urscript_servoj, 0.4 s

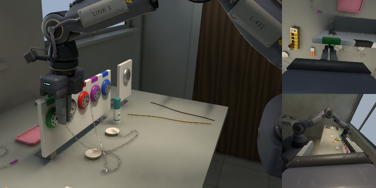R joints 21 10 13 97 54 93 53, 390 -125 453, -10 98 -19, 95 15 29, 110. L joints 11 50 -14 57 -9 65 -10, 601 406 135, 4 0 -100, 12 -99 0, 6. Torso joints 538. Camera 130 879 444, 45 -83 -35, -87 -49 4
servoj([0.3707, 0.1716, 0.2234, 1.6990, 0.9467, 1.6283, 0.9295]) # right
rq_move(0) # right
servoj([0.1938, 0.8665, -0.2393, 0.9919, -0.1497, 1.1409, -0.1732]) # left
rq_move(241) # left
set_torso([0.538])

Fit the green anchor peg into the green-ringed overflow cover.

servoj([0.3703, 0.1734, 0.2235, 1.6975, 0.9465, 1.6279, 0.9301]) # right
servoj([0.1950, 0.8852, -0.2373, 0.9573, -0.1476, 1.1550, -0.1730]) # left
rq_move(254) # left
